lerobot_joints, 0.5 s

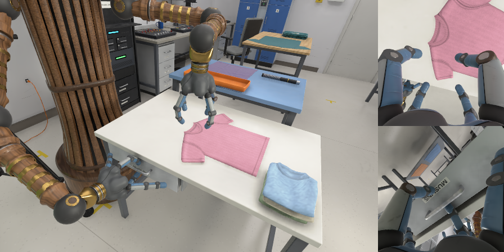R joints 32 45 -78 54 122 -84 -107, 640 -1 621, -37 89 -26, -9 24 97, 36, tips 0 -35 179, 144 0 159, 0 21 173, -146 0 158. L joints 47 87 -92 99 86 -88 -40, 708 234 834, 1 0 -100, 5 100 0, 102, tips 0 60 179, 74 0 178, 0 -62 179, -74 0 178. Torso joints 183. Base. Camera 1191 -204 1231, -63 53 -57, 61 79 6
{"right_j1.pos": 32.3, "right_j2.pos": 44.9, "right_j3.pos": -77.8, "right_j4.pos": 53.9, "right_j5.pos": 122.1, "right_j6.pos": -84.4, "right_j7.pos": -106.5, "right_grip.pos": 18, "right_thumb_x.pos": 0.0, "right_thumb_y.pos": -34.7, "right_thumb_z.pos": 178.9, "right_index_x.pos": 144.2, "right_index_y.pos": 0.0, "right_index_z.pos": 159.3, "right_middle_x.pos": 0.0, "right_middle_y.pos": 20.7, "right_middle_z.pos": 172.7, "right_ring_x.pos": -145.6, "right_ring_y.pos": -0.3, "right_ring_z.pos": 158.0, "left_j1.pos": 46.8, "left_j2.pos": 86.6, "left_j3.pos": -91.9, "left_j4.pos": 99.5, "left_j5.pos": 85.8, "left_j6.pos": -88.2, "left_j7.pos": -40.1, "left_grip.pos": 52, "left_thumb_x.pos": 0.0, "left_thumb_y.pos": 59.9, "left_thumb_z.pos": 178.7, "left_index_x.pos": 74.1, "left_index_y.pos": -0.1, "left_index_z.pos": 178.4, "left_middle_x.pos": -0.2, "left_middle_y.pos": -61.9, "left_middle_z.pos": 179.0, "left_ring_x.pos": -74.5, "left_ring_y.pos": -0.3, "left_ring_z.pos": 178.3, "t1.pos": 182.8, "forward.pos": 0.0, "left.pos": 0.0, "turn_left.pos": 0.0}

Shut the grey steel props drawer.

{"right_j1.pos": 32.7, "right_j2.pos": 44.9, "right_j3.pos": -77.9, "right_j4.pos": 55.2, "right_j5.pos": 121.8, "right_j6.pos": -84.0, "right_j7.pos": -105.8, "right_grip.pos": 41, "right_thumb_x.pos": 0.0, "right_thumb_y.pos": -34.8, "right_thumb_z.pos": 178.9, "right_index_x.pos": 146.9, "right_index_y.pos": 0.0, "right_index_z.pos": 156.5, "right_middle_x.pos": 0.8, "right_middle_y.pos": 66.7, "right_middle_z.pos": 183.4, "right_ring_x.pos": -146.4, "right_ring_y.pos": -0.4, "right_ring_z.pos": 157.9, "left_j1.pos": 46.9, "left_j2.pos": 86.6, "left_j3.pos": -91.9, "left_j4.pos": 99.7, "left_j5.pos": 85.7, "left_j6.pos": -88.2, "left_j7.pos": -40.0, "left_grip.pos": 53, "left_thumb_x.pos": 0.0, "left_thumb_y.pos": 60.0, "left_thumb_z.pos": 178.7, "left_index_x.pos": 74.5, "left_index_y.pos": -0.1, "left_index_z.pos": 178.4, "left_middle_x.pos": -0.1, "left_middle_y.pos": -62.4, "left_middle_z.pos": 178.3, "left_ring_x.pos": -74.4, "left_ring_y.pos": -0.4, "left_ring_z.pos": 178.4, "t1.pos": 183.7, "forward.pos": 0.1, "left.pos": 0.1, "turn_left.pos": 0.0}
